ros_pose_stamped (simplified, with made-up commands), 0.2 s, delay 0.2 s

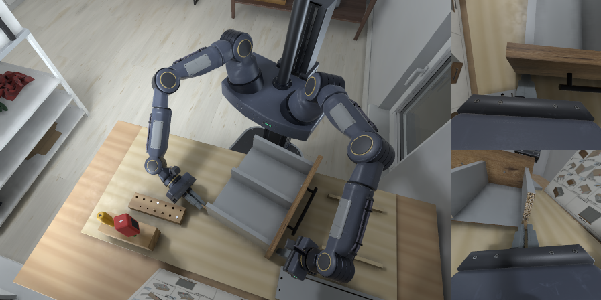R 625 61 45, 0 95 -31, 96 8 26, 6. L 596 384 80, 4 -51 -86, -100 -9 0, 0. Base. Camera 813 342 988, -39 -32 -86, -61 79 -2
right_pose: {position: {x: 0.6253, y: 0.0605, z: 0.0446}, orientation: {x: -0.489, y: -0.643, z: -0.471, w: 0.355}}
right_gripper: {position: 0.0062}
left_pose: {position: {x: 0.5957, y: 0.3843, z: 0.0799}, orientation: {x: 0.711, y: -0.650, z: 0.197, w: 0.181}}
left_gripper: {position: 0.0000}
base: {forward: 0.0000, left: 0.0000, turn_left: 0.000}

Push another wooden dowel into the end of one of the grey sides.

right_pose: {position: {x: 0.6263, y: 0.0645, z: 0.0458}, orientation: {x: -0.489, y: -0.643, z: -0.470, w: 0.354}}
right_gripper: {position: 0.0000}
left_pose: {position: {x: 0.5957, y: 0.3841, z: 0.0800}, orientation: {x: 0.711, y: -0.650, z: 0.197, w: 0.180}}
base: {forward: 0.0001, left: 0.0000, turn_left: 0.000}
